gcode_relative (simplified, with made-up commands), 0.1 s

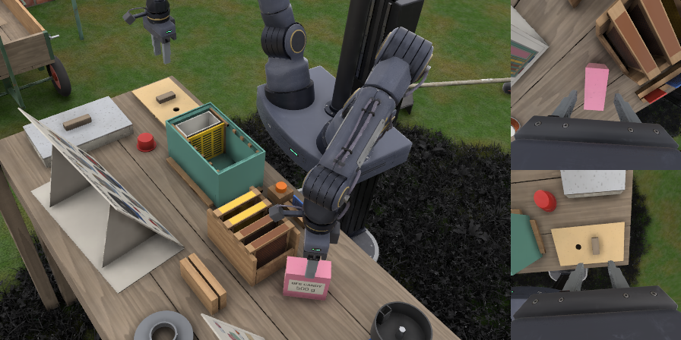R 408 -337 183, 0 0 -100, 10 -99 0, 45. L 422 459 128, 0 0 -100, -62 -79 0, 70. Base. Camera 903 936 1049, -40 -59 -71, -85 52 4

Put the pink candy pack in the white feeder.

T2 G91 G1 X0.4 Y0.1 Z-7.0 A0.0 B0.0 C0.2 S69.5
